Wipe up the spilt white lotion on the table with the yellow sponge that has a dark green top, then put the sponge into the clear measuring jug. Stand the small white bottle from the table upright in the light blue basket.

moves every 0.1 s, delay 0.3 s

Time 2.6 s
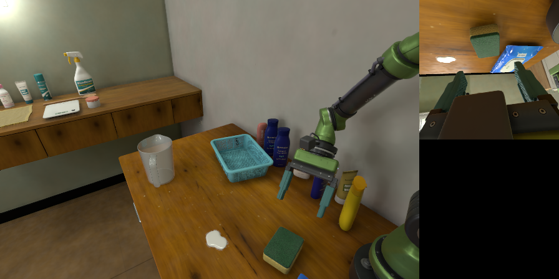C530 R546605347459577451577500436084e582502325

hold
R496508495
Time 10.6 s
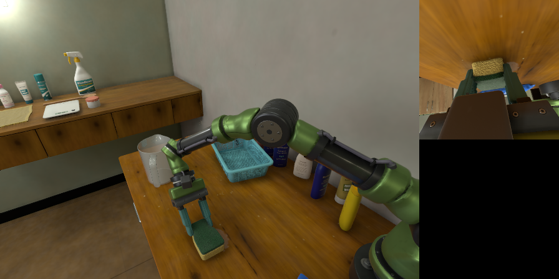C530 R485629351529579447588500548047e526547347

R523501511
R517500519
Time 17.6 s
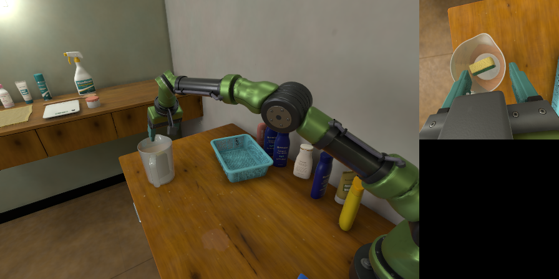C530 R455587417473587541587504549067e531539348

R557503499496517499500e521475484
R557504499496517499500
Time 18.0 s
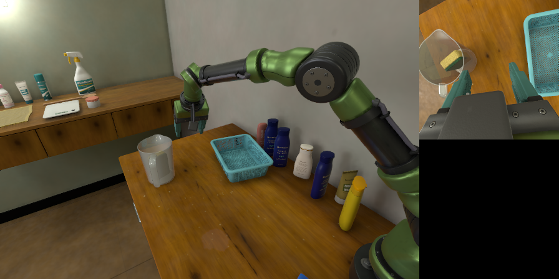C530 R479586416483589542596505526067e542522339

R556504499496516499500
R556504499496517499500
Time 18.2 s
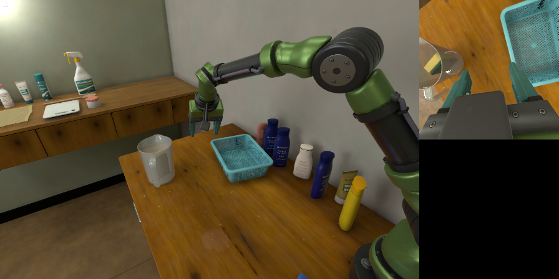C530 R494587415490591541599506511067e549515334

R555503498496517499500
R556503499496517500500
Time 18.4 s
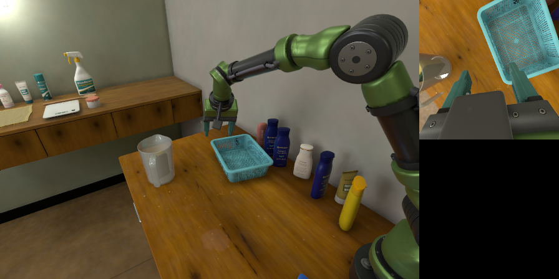C530 R503587414494592540600506502067e551514333

R556503499496517500500
R556503498496517499500
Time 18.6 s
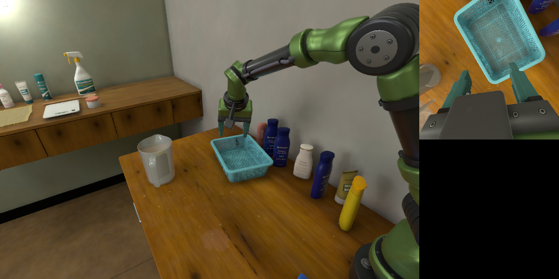C530 R518588413500593537599506486067e558509331

R555503498496516499500
R555503498497516499500
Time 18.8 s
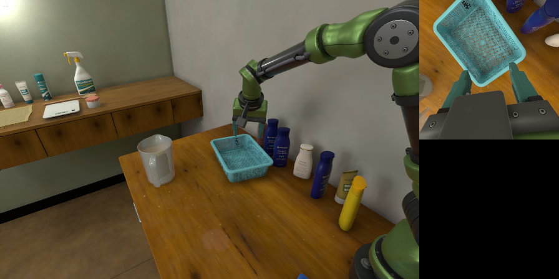C530 R527589413503594535597506476067e561508330

R555503498497517499500
R553502498496516499500
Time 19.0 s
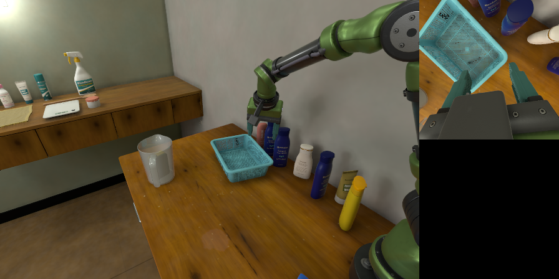C530 R542590412508595530592504462067e567506329

R551502498496515499500
R541502498497512500500
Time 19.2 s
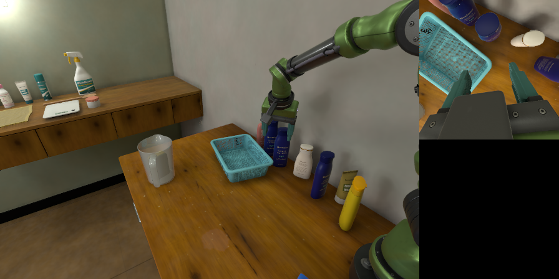C530 R551590411511595528588504453067e569505328

R530502498498509500500
R516501499499505499500
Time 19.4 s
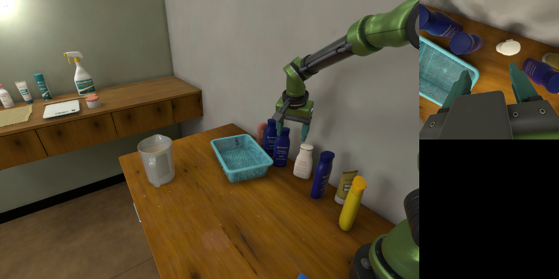C530 R562590410514596524582502443067e572504328

R506500500
hold
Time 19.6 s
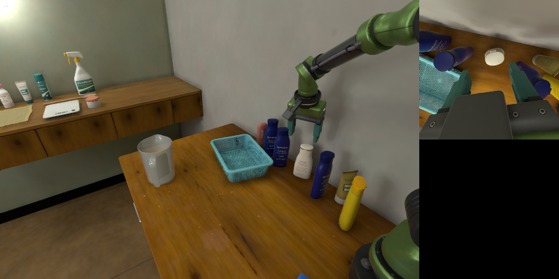C530 R572591409516597520576501435067e575504328

R500500500500500500500
R499502500500501500503
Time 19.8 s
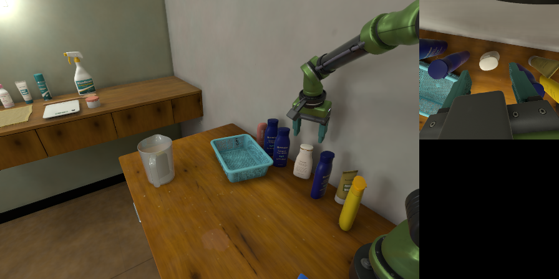C530 R573591409517597520575500434067e575504328

R500514502500505500500
R500528504500508500500
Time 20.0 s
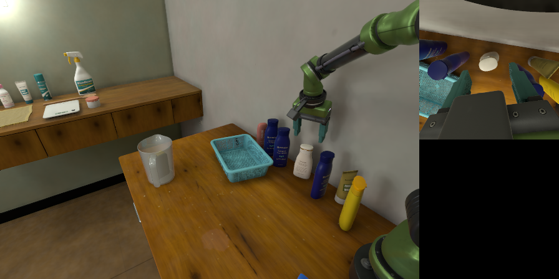C530 R573591409517597520575500434067e575504328

R501537504500506500500
R502539503
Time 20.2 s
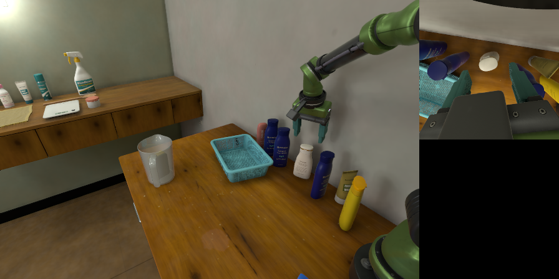C530 R573592409517597519574500433067e575504328

R502533502
R502523502
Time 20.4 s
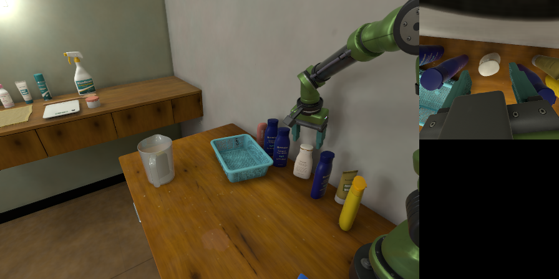C530 R573601411519597518570500428070e569506334

R501512501
hold
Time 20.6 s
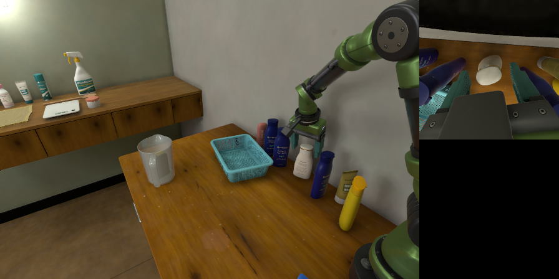C530 R574608411519597518569500428070e567507336

hold
hold
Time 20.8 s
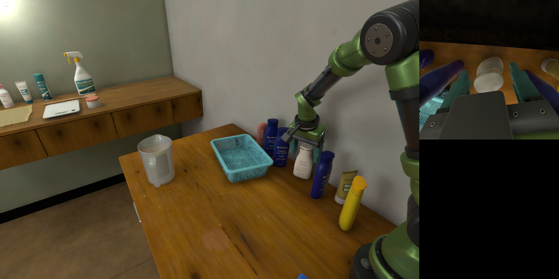C530 R574612411519597518569500428070e564509339

R500500500
R500500500500500500473
